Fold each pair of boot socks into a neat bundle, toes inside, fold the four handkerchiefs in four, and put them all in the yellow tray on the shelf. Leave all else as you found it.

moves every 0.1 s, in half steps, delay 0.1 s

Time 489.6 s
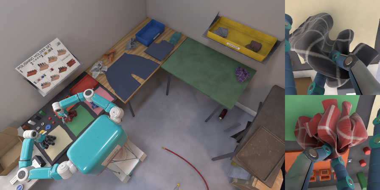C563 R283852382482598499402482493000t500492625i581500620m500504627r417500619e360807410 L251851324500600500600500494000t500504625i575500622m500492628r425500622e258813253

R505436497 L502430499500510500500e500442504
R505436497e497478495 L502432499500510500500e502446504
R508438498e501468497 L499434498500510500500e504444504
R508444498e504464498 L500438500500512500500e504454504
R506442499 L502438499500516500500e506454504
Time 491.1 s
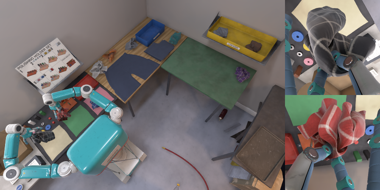C563 R290811382483599499401483499000t500492625i581500620m500504627r417500619e362784408 L255808323500600500579500439000t500503625i575500622m500492628r425500622e263777255

R519472502500504500500 L521466496499528498500e509478500
R519480502502506499500 L521472498502528499500
R519486502502506499500 L523476497503530501500
R520488504499506498500 L525480496503530501500
R522490504499508498500e515486512 L530480496505530502500
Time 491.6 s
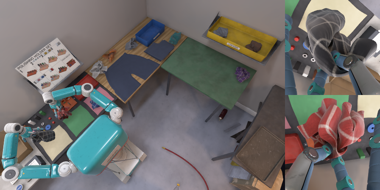C563 R295806383483599500401483504000t500492625i581500620m500504627r417500619e364781409 L261800322500600501560501420000t500503624i575500622m500492628r425500622e265772255

R525492505501510497500e518484513 L534482496505530502500
R526492507500510496500e518486513 L539482494505530502500
R529494508498510496500e520490517 L545484495504528500500
R530494512499510498500e523486520 L547484496504528500500
R531494513499510498500e528480520 L550486497505530502500
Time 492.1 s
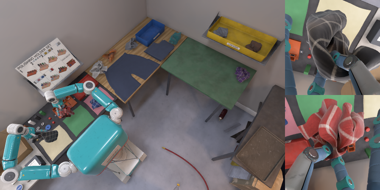C563 R301804385486599501402486512000t500492625i581500620m500504627r417500619e369777413 L271797321500600505536505407000t500503624i575500622m500492628r425500622e266771253

R533494512500510496500 L554486495507530501500
R535494512500510496500 L558488495506530499500
R536494513500510496500 L558488495505530502500
R537496515498510496500e530490520 L561490496505528502500
R537496515498510496500e534480519 L561492496504528500500e505488502
